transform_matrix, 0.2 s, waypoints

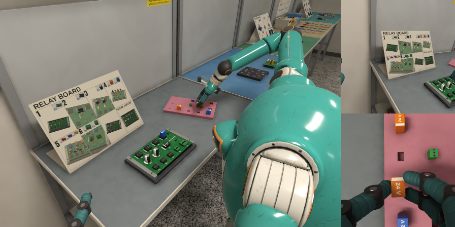R 395 -391 78, 46 10 -88, 22 -98 1, 10, tips 0 -14 145, 12 14 146, -12 13 147. L 349 479 326, 76 -64 -7, -64 -77 6, 126, tips 0 75 145, 12 -74 147, -12 -74 147. Base. Camera 61 555 664, 40 -74 -55, -88 -47 -1
right matrix: 0.861 0.216 0.460 0.395 0.193 -0.976 0.097 -0.391 0.470 0.005 -0.883 0.078; gripper: 0.010; thumb: 0.000 -0.014 0.145; index: 0.012 0.014 0.146; middle: -0.012 0.013 0.147
left matrix: 0.090 -0.640 0.763 0.349 -0.003 -0.766 -0.642 0.479 0.996 0.055 -0.071 0.326; gripper: 0.126; thumb: 0.000 0.075 0.145; index: 0.012 -0.074 0.147; middle: -0.012 -0.074 0.147
base: 0.000 0.000 0.000

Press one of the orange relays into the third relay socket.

right matrix: 0.832 0.328 0.447 0.403 0.291 -0.945 0.151 -0.356 0.472 0.004 -0.882 0.101; gripper: 0.000; thumb: 0.000 0.006 0.135; index: 0.012 -0.002 0.139; middle: -0.012 -0.004 0.140
left matrix: 0.090 -0.640 0.763 0.349 -0.003 -0.766 -0.642 0.479 0.996 0.056 -0.071 0.326
